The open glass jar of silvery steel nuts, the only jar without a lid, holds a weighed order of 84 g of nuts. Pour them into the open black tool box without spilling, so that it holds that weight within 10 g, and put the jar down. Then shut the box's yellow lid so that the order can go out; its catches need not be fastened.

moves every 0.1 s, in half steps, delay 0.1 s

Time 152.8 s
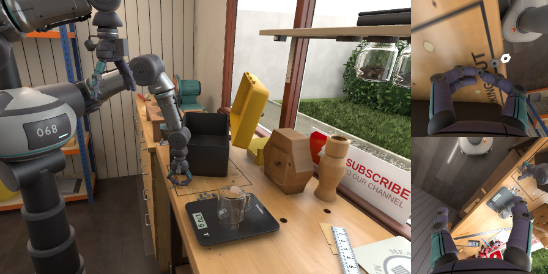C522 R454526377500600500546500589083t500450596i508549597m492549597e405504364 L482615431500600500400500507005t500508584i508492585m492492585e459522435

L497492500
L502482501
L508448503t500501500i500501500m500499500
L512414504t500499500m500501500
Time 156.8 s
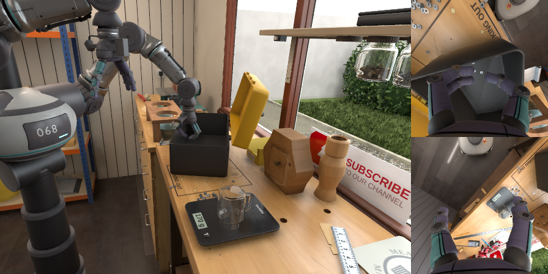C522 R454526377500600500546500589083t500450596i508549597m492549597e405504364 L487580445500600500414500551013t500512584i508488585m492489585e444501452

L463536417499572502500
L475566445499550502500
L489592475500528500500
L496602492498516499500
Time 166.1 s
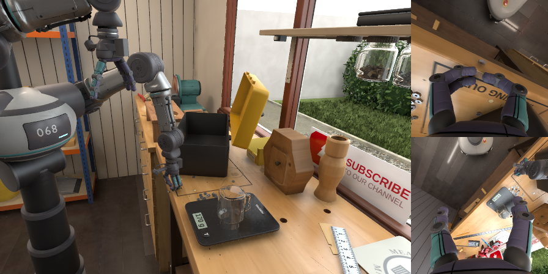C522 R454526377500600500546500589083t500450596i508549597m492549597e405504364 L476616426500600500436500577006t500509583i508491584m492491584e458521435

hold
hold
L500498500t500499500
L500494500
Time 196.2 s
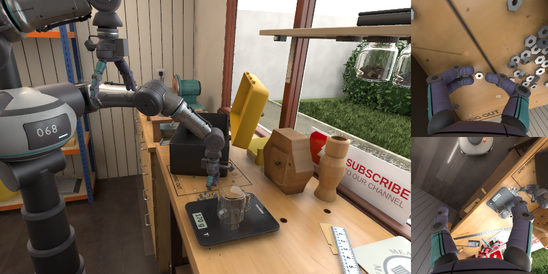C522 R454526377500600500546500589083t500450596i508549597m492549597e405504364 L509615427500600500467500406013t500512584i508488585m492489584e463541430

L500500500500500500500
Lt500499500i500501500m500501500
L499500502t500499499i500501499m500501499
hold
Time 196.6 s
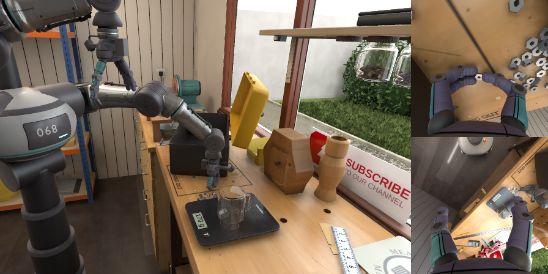C522 R454526377500600500546500589083t500450596i508549597m492549597e405504364 L509616427500600500467500406006t500509584i508492585m492492585e463542430

hold
Lt500500501i500500501m500501501
Lm500500501
Lt500499500i500501500m500501500
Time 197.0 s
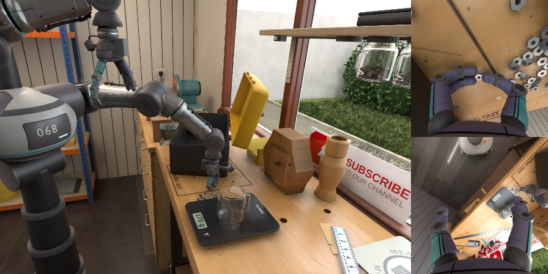C522 R454526377500600500546500589083t500450596i508549597m492549597e405504364 L509616428500600500467500406005t500509583i508492584m492492584e463542430

Lt500498499
hold
Lm500502499
hold
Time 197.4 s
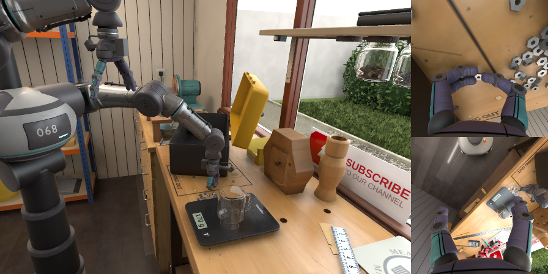C522 R454526377500600500546500589083t500450596i508549597m492549597e405504364 L509616428500600500467500406004t500508583i508493584m492492585e463542430

hold
hold
hold
L500498500
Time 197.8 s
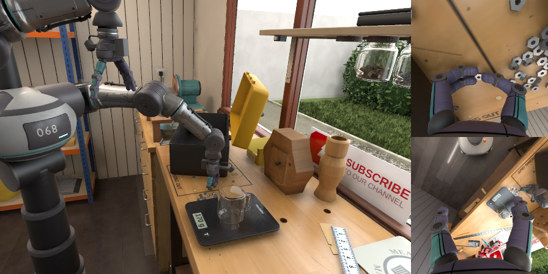C522 R454526377500600500546500589083t500450596i508549597m492549597e405504364 L509616428500600500467500406004t500508583i508493584m492492584e463542430

L500494500
L500490500
L497482500t500499501i500501501m500501501
L491448506t500499500i500501500m500501500
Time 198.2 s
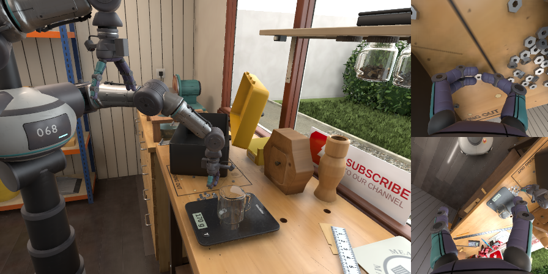C522 R454526377500600500546500589083t500450596i508549597m492549597e405504364 L509614428500600500467500406004t500508583i508493584m492492584e463541430

L483414510
L478398514t500499500
L479398519m500502499
L478406534
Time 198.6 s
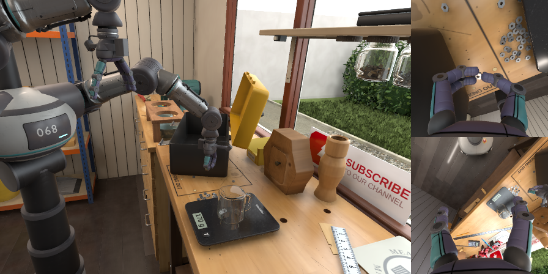C522 R454526377500600500546500589083t500450596i508549597m492549597e405504364 L506599429500600500467500406004t500508584i508494584m492492585e459526430

L478418551i500500501m500503500
L481446575
L486478593m500503499
L487510594t500499499
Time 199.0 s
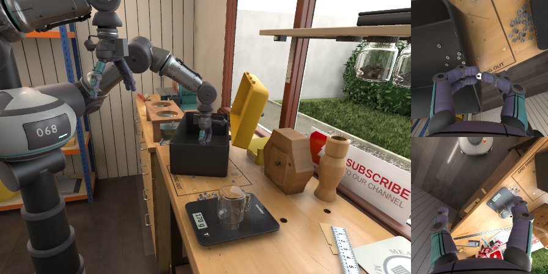C522 R454526377500600500546500589083t500450596i508549597m492549597e405504364 L501581443500600500467500406003t500508585i508494585m492493586e453512436

L489532581
L495542548
L497540518t500498499
L500524503
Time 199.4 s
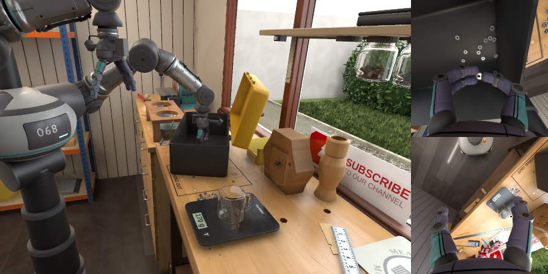C522 R454526377500600500546500589083t500450596i508549597m492549597e405504364 L500588457500600500467500406003t500508584i508494585m492493585e455513446

L500508500
Lm500503498
hold
hold
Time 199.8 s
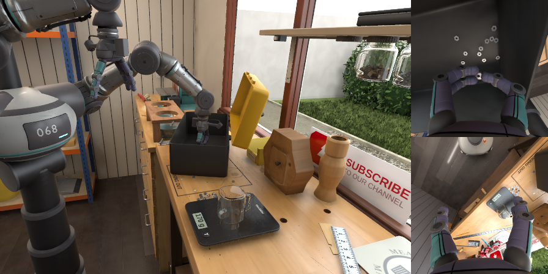C522 R454526377500600500546500589083t500450596i508549597m492549597e405504364 L500590458500600500467500406003t500508584i508494585m492493585e456515446

hold
Lt500500499i500497500m500500498
Lt500504498i500494499m500497498
Lt500505498m500496498
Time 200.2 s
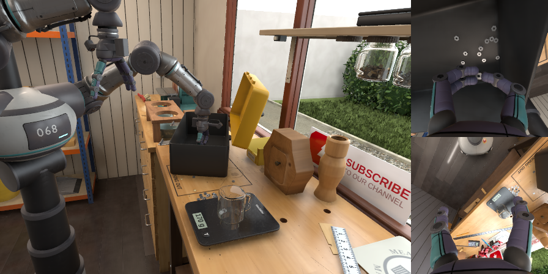C522 R454526377500600500546500589083t500450596i508549597m492549597e405504364 L500590457500600500467500406004t500508584i508493585m492493584e456515446

Lt500505499m500496499
Lt500502501i500499500m500497501
hold
hold
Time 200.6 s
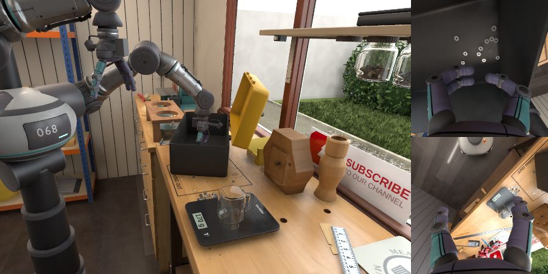C522 R454526377500600500546500589083t500450596i508549597m492549597e405504364 L500590457500600500467500406013t500513583i508488584m492489584e456515446

hold
hold
L500496500
L500482500
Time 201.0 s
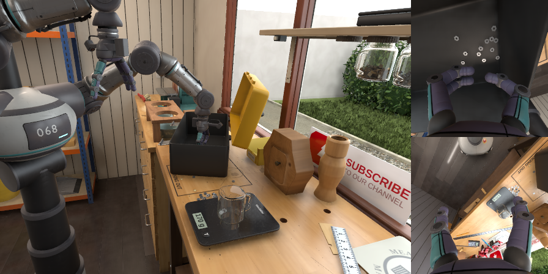C522 R454526377500600500546500589083t500450596i508549597m492549597e405504364 L500590457500600500467500406013t500512584i508489584m492489584e456515446

L499466494501502498500
L502454470504504498500
L507452441504506498500
L511468419506508499500
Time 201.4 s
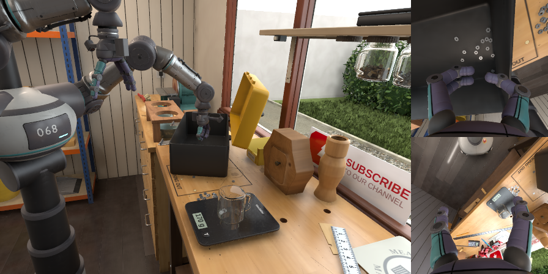C522 R454526377500600500546500589083t500450596i508549597m492549597e405504364 L500582453501600502465502406013t500512584i508489584m492489584e454511443

L512488408507510497500
L512500403505510496500
L512506403505508496500
L511528415506508499500
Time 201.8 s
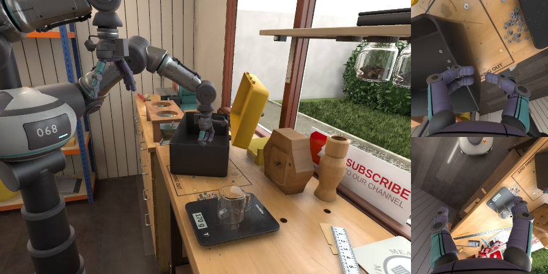C522 R454526377500600500546500589083t500450596i508549597m492549597e405504364 L503580433503600506459507409013t500512584i508489584m492489584e452512431

L509554433504506498500
L505574459501504498500
L502588484501502498500
L501594498
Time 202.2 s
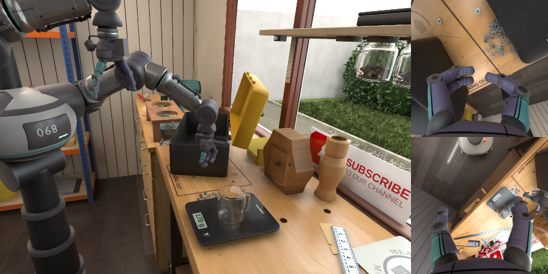C522 R454526377500600500546500589083t500450596i508549597m492549597e405503364 L505593421504600509455510411013t500512584i508489584m492489584e454522422

L499590502
L499570502500502500500
L500546500
L500530500
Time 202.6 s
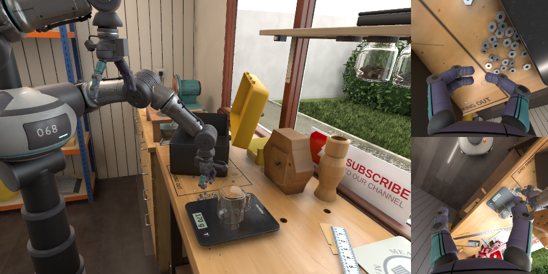C522 R454526377500600500546500589083t500450596i508549597m492549597e405504364 L505610421505599509454510412013t500512584i508489584m492489584e458533422

L500522500
L500514500
L499508502
L499504504
